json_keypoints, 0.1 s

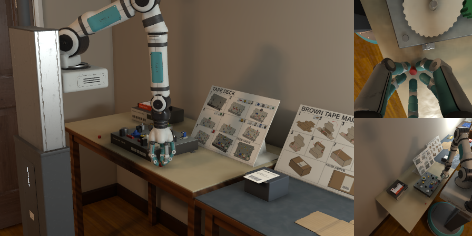R 299 -282 824, 0 1 -100, 43 -90 -1, 26, tips 0 -21 147, 21 -7 147, 13 18 146, -12 17 146, -21 -7 147. Base. Camera -733 -1685 1484, 60 75 -26, 78 -62 0
{"arm": {"points": [299.1, -283.3, 944.1, 288.9, -261.4, 824.2, 308.8, -303.4, 823.9], "thumb": [0.0, -21.3, 146.7], "index": [20.9, -7.1, 146.6], "middle": [12.7, 17.6, 146.1], "ring": [-12.0, 17.0, 146.2], "little": [-20.8, -7.0, 147.0]}, "base": [0.0, 0.0, 0.000]}

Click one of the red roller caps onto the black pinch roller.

{"arm": {"points": [298.9, -283.0, 934.2, 289.0, -261.4, 814.4, 308.9, -303.3, 814.1], "index": [21.5, -7.1, 146.4], "middle": [12.6, 17.7, 146.1], "ring": [-11.7, 17.1, 146.4], "little": [-20.9, -7.2, 146.9]}, "base": [-0.1, 0.0, 0.000]}
